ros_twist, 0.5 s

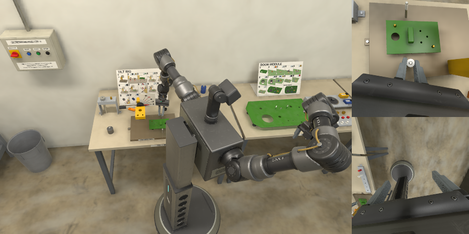R 409 -285 492, 0 0 -100, 0 -100 0, 110. L -16 572 62, -27 -46 -85, -86 51 0, 18. Base. Camera -437 -650 1341, 29 64 -71, 92 -39 3

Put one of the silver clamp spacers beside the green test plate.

right_twist: {linear: {x: 0.000, y: 0.000, z: 0.000}, angular: {x: 0.00, y: 0.00, z: 0.00}}
right_gripper: {position: 0.110}
left_twist: {linear: {x: 0.000, y: 0.000, z: -0.024}, angular: {x: 0.00, y: 0.00, z: 0.00}}
left_gripper: {position: 0.010}
cmd_vel: {linear: {x: 0.000, y: 0.000}, angular: {z: 0.000}}
